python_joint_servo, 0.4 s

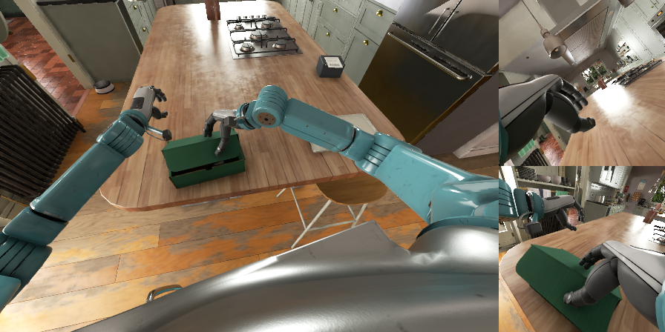R joints 49 33 -54 109 46 -59 59, 488 -32 1074, -7 53 -84, 98 20 4, 67, tips 15 6 124, 21 87 126, 4 88 125. L joints 50 25 -54 86 -10 -33 67, 666 91 1107, 66 -27 -71, -71 10 -70, 29, tips 16 -23 125, 21 -67 126, 4 -68 126. Torso joints 429. Base. Head -18 55. Camera 102 -22 1475, 55 -18 -82, -31 -95 0
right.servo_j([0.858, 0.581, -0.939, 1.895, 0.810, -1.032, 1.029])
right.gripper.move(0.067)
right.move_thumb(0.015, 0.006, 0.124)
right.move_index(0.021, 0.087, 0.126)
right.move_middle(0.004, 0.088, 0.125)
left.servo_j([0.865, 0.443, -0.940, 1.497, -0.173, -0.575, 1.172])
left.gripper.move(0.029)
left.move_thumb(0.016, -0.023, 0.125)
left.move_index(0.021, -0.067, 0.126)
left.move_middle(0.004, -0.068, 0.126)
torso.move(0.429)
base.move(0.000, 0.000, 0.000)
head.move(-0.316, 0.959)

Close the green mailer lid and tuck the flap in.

right.servo_j([0.857, 0.580, -0.940, 1.891, 0.812, -1.032, 1.028])
right.gripper.move(0.051)
right.move_thumb(0.016, 0.009, 0.124)
right.move_index(0.021, 0.086, 0.126)
right.move_middle(0.004, 0.086, 0.125)
left.servo_j([1.056, 0.375, -1.127, 1.335, 0.337, -0.634, 0.998])
left.gripper.move(0.024)
left.move_thumb(0.016, -0.027, 0.125)
left.move_index(0.021, -0.067, 0.125)
left.move_middle(0.004, -0.066, 0.126)
